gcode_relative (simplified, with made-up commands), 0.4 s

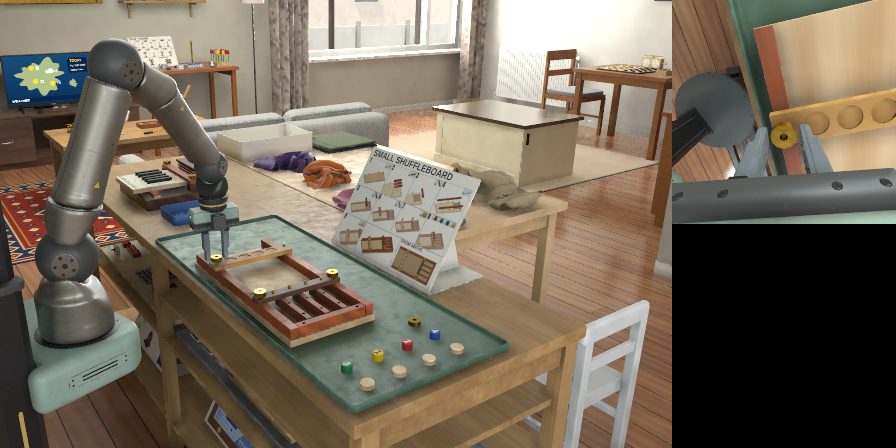R 414 -3 82, 0 0 -100, 92 -40 0, 33. Base. Camera -558 -1156 693, 73 59 -34, 63 -78 0

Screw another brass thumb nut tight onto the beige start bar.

G91 G1 X0.0 Y0.6 Z-0.2 A0.0 B0.1 C44.8 S32.9
